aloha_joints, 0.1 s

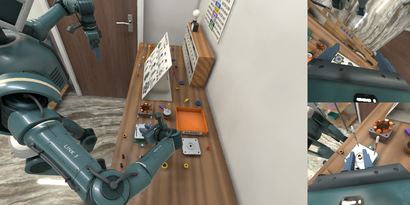R joints 63 67 -85 89 -42 70 -102, 401 -250 63, -18 80 -58, 97 23 0, 24. L joints 106 47 -80 128 -67 101 -97, 317 155 275, 0 0 -100, 0 100 0, 110. Torso joints 430. Base. Camera 200 -618 687, 38 58 -72, 87 -49 7
[1.853, 0.829, -1.388, 2.227, -1.175, 1.754, -1.687, 1.00, 1.097, 1.171, -1.492, 1.548, -0.731, 1.226, -1.779, 0.22, 0.430, 0.000, 0.000, 0.000]

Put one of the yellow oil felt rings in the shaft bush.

[1.853, 0.829, -1.388, 2.227, -1.176, 1.754, -1.687, 1.00, 1.161, 1.211, -1.455, 1.610, -0.732, 1.273, -1.688, 0.22, 0.430, 0.000, 0.000, 0.000]
